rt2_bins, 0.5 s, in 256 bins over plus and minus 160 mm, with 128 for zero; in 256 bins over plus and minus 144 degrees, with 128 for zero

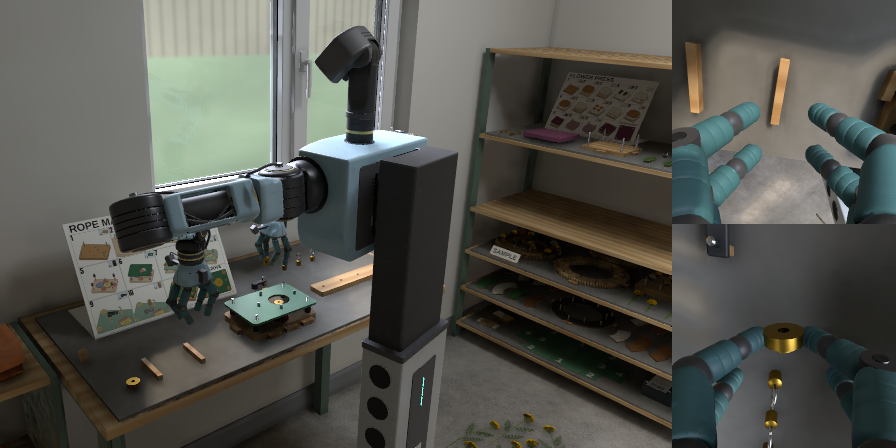R 511 -209 61, 1 5 -100, 100 -6 1, 22, tips 19 -19 131, 19 19 131, -19 42 133, -19 -42 133. L 325 261 125, 0 0 -100, -3 -100 0, 34, tips 18 25 131, 19 -25 131, -19 -26 131, -19 25 131. Base. Camera -686 1075 820, 56 -76 -34, -79 -61 4

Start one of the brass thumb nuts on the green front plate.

0 144 143 111 143 126 111 239 128 128 128 128 128 128 128 128 128 128 128 128 128 128 128 128 128 128 178 128 128 128 128 128 128 128 128 128 128 128 128 128 128 128
